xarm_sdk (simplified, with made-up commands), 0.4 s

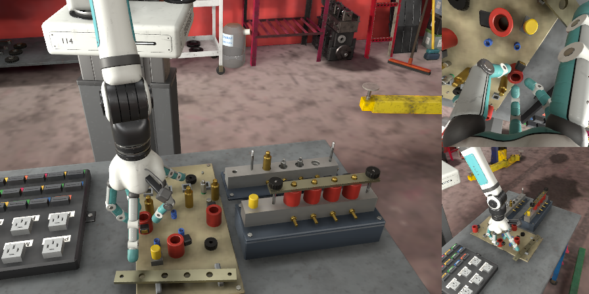R 508 184 912, 0 0 -100, -23 -97 0, 37, tips 0 -27 147, 112 -37 130, 16 21 147, -16 21 147, -112 -36 130. Camera 1068 368 1477, -81 -5 -58, -6 100 1
arm.set_servo_cartesian([507.8, 183.9, 912.0, -179.9, -0.2, -13.3])
arm.set_gripper_position(198)
arm.move_thumb(0.0, -26.6, 146.8)
arm.move_index(111.8, -36.6, 130.1)
arm.move_middle(15.5, 21.3, 146.9)
arm.move_ring(-15.6, 21.3, 146.6)
arm.move_little(-111.7, -36.4, 130.2)

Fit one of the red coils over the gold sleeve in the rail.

arm.set_servo_cartesian([507.5, 183.6, 902.3, -179.9, -0.2, -13.4])
arm.set_gripper_position(138)
arm.move_thumb(0.0, -21.6, 146.8)
arm.move_index(112.8, -36.6, 129.1)
arm.move_middle(12.5, 16.3, 146.9)
arm.move_ring(-12.6, 17.2, 146.6)
arm.move_little(-112.8, -36.4, 129.2)
